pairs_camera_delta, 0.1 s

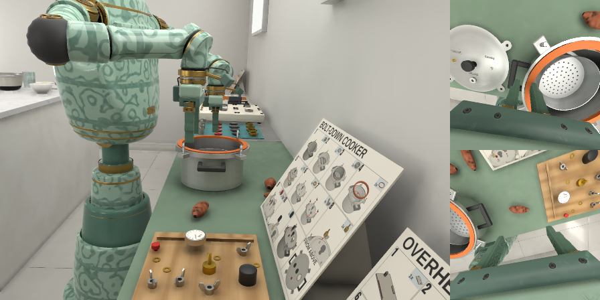R -81 -42 861, -4 96 27, -4 27 -96, 85. L -35 -80 1267, -3 96 28, 1 28 -96, 22. Base. Camera 422, 4 -96 -27

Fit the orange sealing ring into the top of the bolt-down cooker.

R: position x=+7 y=+39 z=+19 rotation rx=+1.0 ry=-24.2 rz=-7.0 grip=-7 | L: position x=+22 y=-36 z=+34 rotation rx=-0.3 ry=-0.2 rz=+0.6 | base forward=+0 left=+0 turn_left=+0.0
